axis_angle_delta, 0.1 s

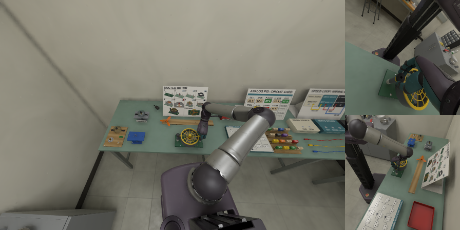R 405 -170 121, 1 0 -100, -92 38 -1, 21, tips 15 28 124, 24 64 125, 5 63 125, -10 43 56, -22 42 51. Base. Head -10 52. Camera 17 139 941, 61 -11 -79, -17 -99 0

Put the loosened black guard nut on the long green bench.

position: 0.1 0.1 0.2; rotation: -0.02 0.03 1.00 22.1; gripper: 0.6; thumb: 0.1 1.7 -0.5; index: -0.1 -0.8 -0.3; middle: 0.0 -0.8 -0.3; ring: 0.0 0.0 0.0; little: 0.0 0.0 0.0
base: 0.0 0.0 0.0
head: 0.1 -0.1
